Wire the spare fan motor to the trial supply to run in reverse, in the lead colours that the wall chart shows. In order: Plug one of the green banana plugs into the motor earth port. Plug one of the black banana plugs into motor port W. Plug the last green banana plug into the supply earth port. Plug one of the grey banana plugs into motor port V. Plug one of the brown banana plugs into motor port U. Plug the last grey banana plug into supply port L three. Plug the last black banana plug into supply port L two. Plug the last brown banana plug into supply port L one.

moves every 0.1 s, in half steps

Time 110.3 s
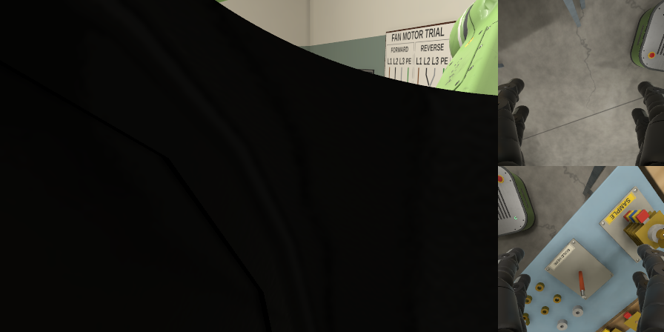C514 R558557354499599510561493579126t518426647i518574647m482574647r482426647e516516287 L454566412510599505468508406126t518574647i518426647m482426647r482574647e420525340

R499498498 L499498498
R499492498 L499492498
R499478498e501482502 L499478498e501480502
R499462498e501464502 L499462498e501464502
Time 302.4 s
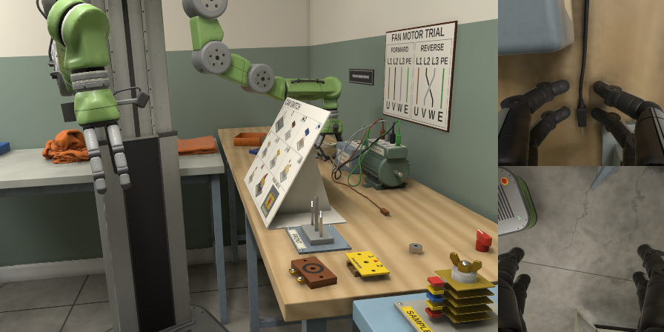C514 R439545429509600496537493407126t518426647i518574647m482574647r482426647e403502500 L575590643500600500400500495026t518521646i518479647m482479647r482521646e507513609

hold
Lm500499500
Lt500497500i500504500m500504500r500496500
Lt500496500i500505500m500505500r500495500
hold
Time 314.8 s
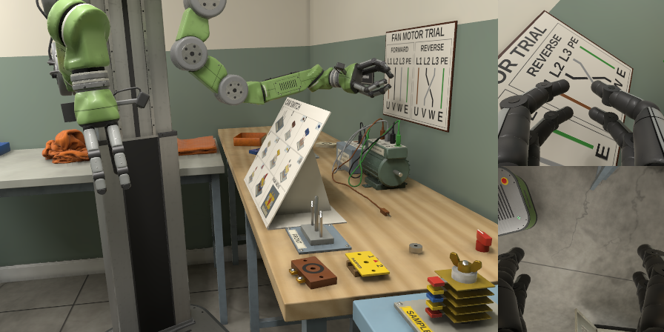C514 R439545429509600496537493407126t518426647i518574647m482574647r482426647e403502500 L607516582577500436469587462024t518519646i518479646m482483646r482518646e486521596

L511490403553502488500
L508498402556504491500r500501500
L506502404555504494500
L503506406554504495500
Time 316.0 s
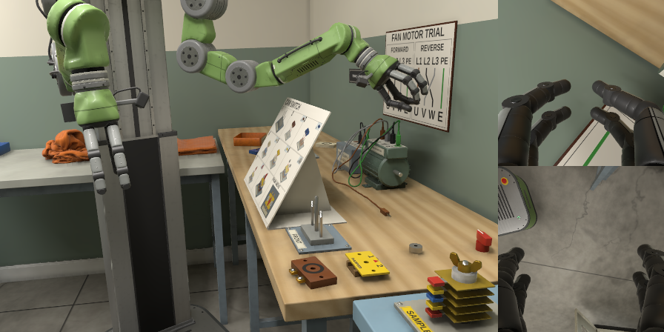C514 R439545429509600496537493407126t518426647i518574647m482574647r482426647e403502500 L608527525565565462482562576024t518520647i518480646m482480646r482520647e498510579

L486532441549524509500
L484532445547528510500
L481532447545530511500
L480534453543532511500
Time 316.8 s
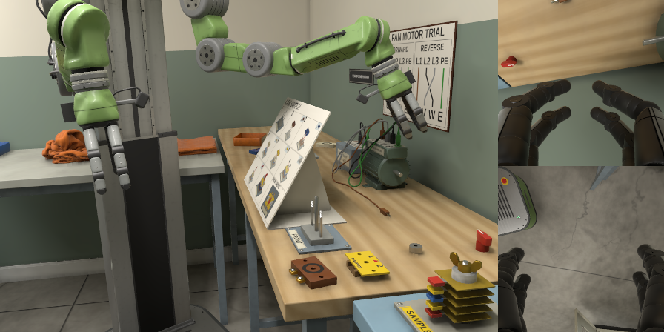C514 R439545429509600496537493407126t518426647i518574647m482574647r482426647e403502500 L601543506542590485519507598024t518520647i518480646m482480646r482520647e513498560

L478540474532542514500
L476540478528544514500
L474540482526546515500
L475542486523548515500
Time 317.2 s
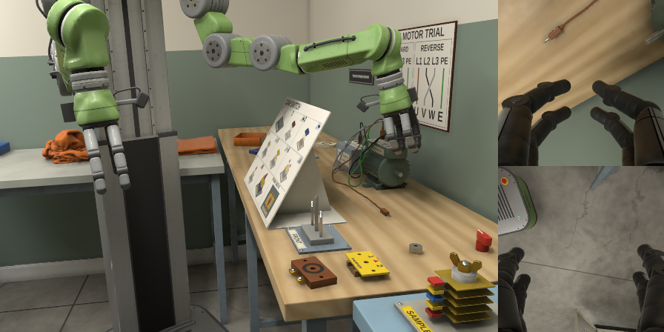C514 R439545429509599496537493407126t518426647i518574647m482574647r482426647e403502500 L595553500527596496553489584024t518520647i518480646m482480646r482520647e517494553

L475544489521548515500
L474546495516550515500
L472546499515550517500
L471548504512550516500
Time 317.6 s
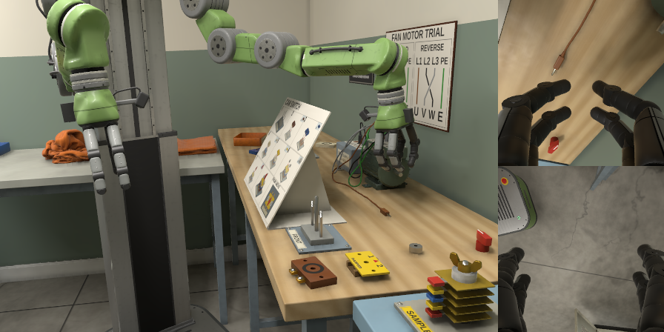C514 R439545429509599496537493407126t518426647i518574647m482574647r482426647e403502500 L591562499516599500578487561024t518520647i518480646m482480646r482520647e521492548

L468552506507552517500
L467554512505552516500
L466554518502550516500
L471544519499542513500
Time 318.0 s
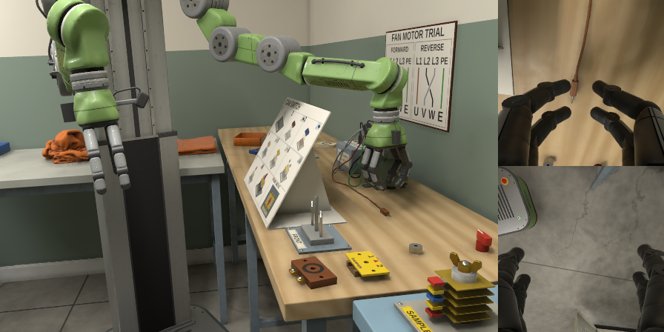C514 R439545429509600496537493407126t518426647i518574647m482574647r482426647e403502500 L583576501503600500597497524024t518520647i518480646m482480646r482520647e522495548

L477532517500530510500
L487516509499516506500
hold
hold
hold
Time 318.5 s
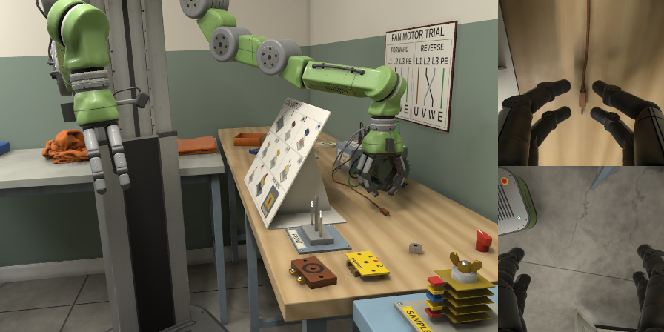C514 R439545429509600496537493407126t518426647i518574647m482574647r482426647e403502500 L581579503499600500599501513024t518520647i518480646m482480646r482520647e522497549

L500514503
L501530504
L499542506500500497500
L499542506
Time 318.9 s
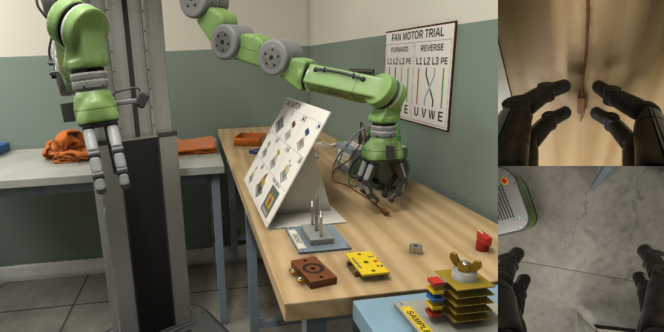C514 R439545429509599496537493407126t518426647i518574647m482574647r482426647e403502500 L581585503500600500599500513024t518520647i518480646m482480646r482520647e524497549

L498534504
L498520501
L497510502
hold
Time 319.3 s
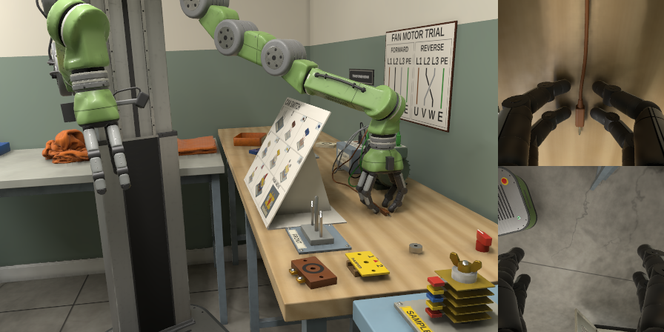C514 R439545429509599496537493407126t518426647i518574647m482574647r482426647e403502500 L582590503500600500599500513024t518520647i518480646m482480646r482520646e525497547

hold
hold
Lt500497500i500502500m500502500r500498500
Lt500495500i500504500m500504500r500495500
Lt500495500
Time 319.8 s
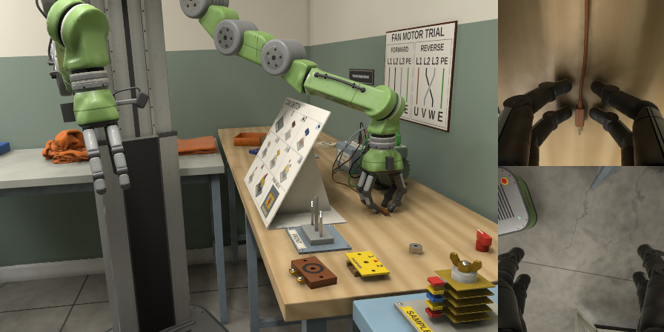C514 R439545429509600496537493407126t518426647i518574647m482574647r482426647e403502500 L582590503501600500599499513019t518517647i518482646m482483646r482517646e525497547

Lt500495500i500504500m500504500r500495500
Lt500495500i500504500m500504500r500495500
Lt500494500i500504500m500504500r500495500
Lt500494500i500504500m500504500r500495500
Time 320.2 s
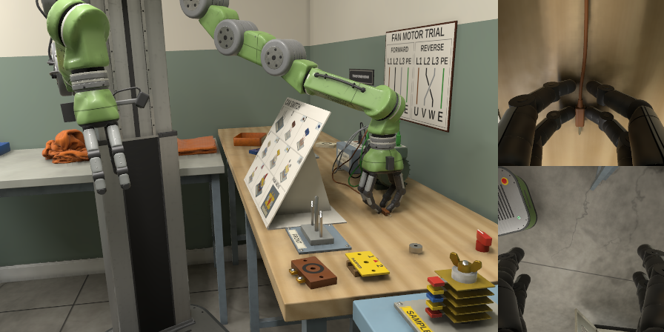C514 R439545429509600496537493407126t518426647i518574647m482574647r482426647e403502500 L582590503501600500599499513011t518513647i518486646m482486646r482513647e525497547

Lt500494500i500504500m500501500r500498500
Lt500494500i500504500m500499500r500500499
Lt500494500i500504500
Lt500494500i500504500
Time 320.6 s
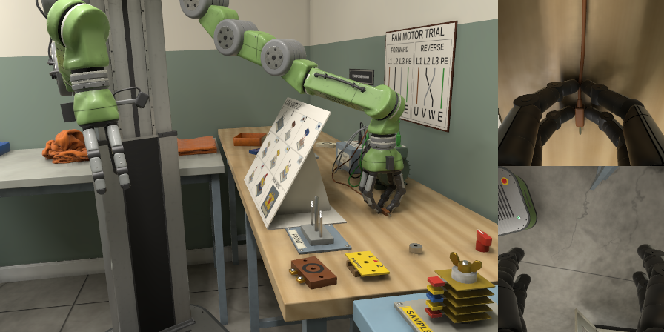C514 R439545429509600496537493407126t518426647i518574647m482574647r482426647e403502500 L582590503501600500599499513001t518506647i518490647m482485647r482513646e525497547

Lt500494499i500505500
Lt500494499i500506500r500501501
Li500507499
Lt500489494i500514493m500512495r500490496
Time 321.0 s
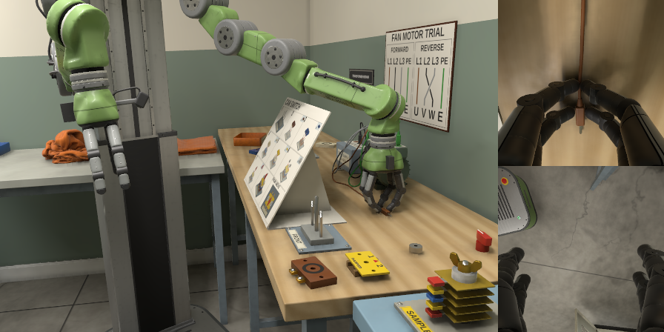C514 R439545429509599496537493407126t518426647i518574647m482574647r482426647e403502500 L582590503501600500599499513000t518506649i518490648m482485647r482513647e525497547

Lt500473483i500535477m500533481r500467481
Lt500461470i500549457m500547464r500453463
Lt500458466i500552451m500549459r500451458
Lt500462469i500549454m500548460r500452459
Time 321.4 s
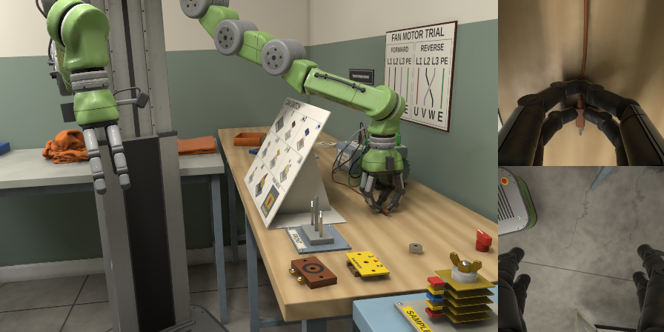C514 R439545429509600496537493407126t518426647i518574647m482574647r482426647e403502500 L582590503501600500599499513000t518502646i518494646m482489645r482510645e525497547

hold
L495498504
L495492504
L495480504t500462469i500549455
